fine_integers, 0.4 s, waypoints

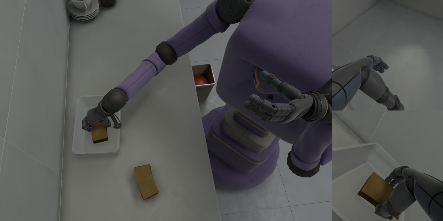R 587 -470 45, -1 -1 -100, 71 -70 0, 58, tips 17 4 105, 26 78 107, 7 78 107. L 405 -32 558, 13 -99 9, -94 -15 -31, 83, tips 17 11 104, 26 -92 107, 7 -92 107. Camera 746 -11 1033, -34 -27 -90, -62 79 0
58668,-46980,4550,28973,12060,-184,5765,1691,438,10528,2632,7762,10654,718,7763,10654,40531,-3180,55807,10892,-13121,15849,8260,1675,1078,10424,2632,-9175,10656,718,-9176,10657

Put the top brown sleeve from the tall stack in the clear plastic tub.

58663,-46986,2550,28976,12055,-172,4323,1694,829,10544,2632,7532,10655,718,7561,10653,40567,-3103,55795,10880,-13118,15851,8260,1674,1078,10424,2632,-9175,10657,718,-9175,10657
